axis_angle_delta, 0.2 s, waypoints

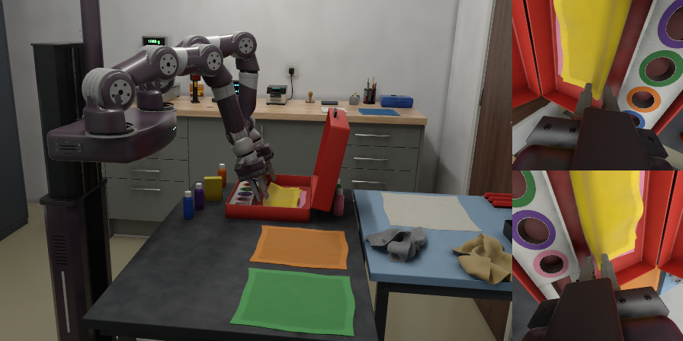R 419 163 54, 38 -1 -93, 93 -1 38, 16. L 424 351 56, 40 0 -92, -92 2 -40, 23. Base. Camera 569 -1372 586, -11 95 -28, 99 12 1

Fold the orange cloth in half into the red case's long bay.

right position: -0.3 -0.2 2.3; rotation: 0.06 0.98 -0.17 3.0; gripper: 2.8
left position: -0.3 -0.2 2.3; rotation: 0.07 1.00 0.00 3.0; gripper: 2.8
base: 0.0 0.0 0.0
